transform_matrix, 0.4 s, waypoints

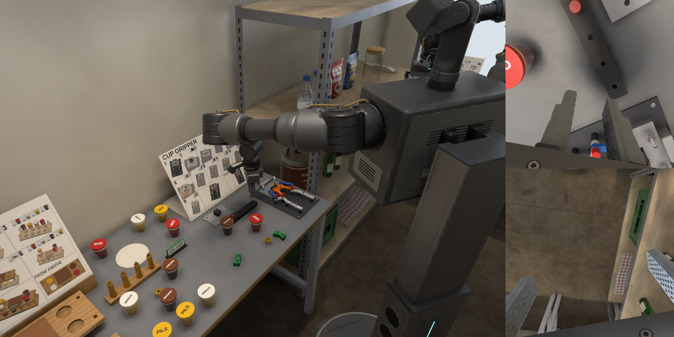R 399 -301 477, 0 0 -100, 63 78 0, 110. L 493 355 112, 0 0 -100, 99 -16 0, 28. Base. Camera -588 713 983, 79 -27 -55, -33 -95 -1
right matrix: -0.780 0.626 -0.002 0.399 0.626 0.780 -0.004 -0.301 -0.001 -0.004 -1.000 0.477; gripper: 0.110
left matrix: 0.159 0.987 0.002 0.493 0.987 -0.159 0.001 0.355 0.002 0.002 -1.000 0.112; gripper: 0.028
base: 0.000 0.000 0.000

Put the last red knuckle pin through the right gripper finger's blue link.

right matrix: -0.780 0.626 -0.001 0.399 0.626 0.780 -0.004 -0.301 -0.002 -0.004 -1.000 0.477
left matrix: 0.158 0.987 0.002 0.473 0.987 -0.158 0.002 0.439 0.002 0.002 -1.000 0.089
